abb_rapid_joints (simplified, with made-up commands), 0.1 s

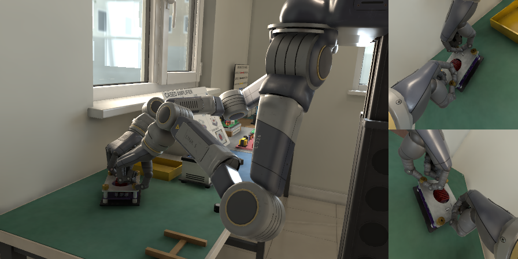R joints 2 59 -71 55 75 -47 -30, 553 128 37, 3 11 -99, 35 93 11, 0, tips 16 42 103, 20 51 105, 7 45 63, -10 43 56, -22 42 51. L joints 71 29 -89 112 12 -78 32, 456 197 44, 0 0 -100, -100 -5 0, 0, tips 11 -36 107, 26 -54 107, 7 -44 71, -10 -41 63, -21 -40 57. Torso joints 538. Base. Camera 6 882 386, 38 -90 -21, -92 -40 5
T_ROB_R: MoveAbsJ [2.3,59.3,-70.7,54.6,74.9,-47.0,-29.7], v10, fine, tool0;
T_ROB_R: g_MoveTo 0.0;
T_ROB_R: Set_thumb [15.9,41.7,103.1];
T_ROB_R: Set_index [19.7,50.9,105.3];
T_ROB_R: Set_middle [6.7,45.2,63.0];
T_ROB_R: Set_ring [-9.8,43.2,56.0];
T_ROB_R: Set_little [-21.9,41.8,51.3];
T_ROB_L: MoveAbsJ [70.5,29.2,-89.4,112.4,11.7,-78.4,32.0], v10, fine, tool0;
T_ROB_L: g_MoveTo 0.0;
T_ROB_L: Set_thumb [10.7,-35.9,106.7];
T_ROB_L: Set_index [26.3,-53.8,107.4];
T_ROB_L: Set_middle [6.6,-44.3,70.7];
T_ROB_L: Set_ring [-10.0,-41.1,62.8];
T_ROB_L: Set_little [-21.1,-39.7,56.8];
Set_torso [537.6];
Set_base [0.0,0.0,0.0];

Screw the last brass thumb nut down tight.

T_ROB_R: MoveAbsJ [1.8,58.7,-71.1,53.0,74.7,-46.8,-30.7], v100, fine, tool0;
T_ROB_R: Set_thumb [18.2,45.6,103.2];
T_ROB_R: Set_index [20.2,45.1,104.0];
T_ROB_R: Set_middle [6.5,44.6,63.2];
T_ROB_R: Set_ring [-9.9,43.3,55.7];
T_ROB_R: Set_little [-21.5,41.6,51.9];
T_ROB_L: MoveAbsJ [70.0,29.5,-88.8,112.0,12.1,-78.4,31.9], v30, fine, tool0;
T_ROB_L: g_MoveTo 1.5;
T_ROB_L: Set_thumb [6.7,-33.9,106.7];
T_ROB_L: Set_index [29.3,-58.8,108.4];
T_ROB_L: Set_middle [6.6,-44.3,70.5];
T_ROB_L: Set_ring [-10.1,-41.0,62.0];
T_ROB_L: Set_little [-20.7,-39.8,56.9];
Set_torso [536.8];
Set_base [0.0,0.1,0.0];
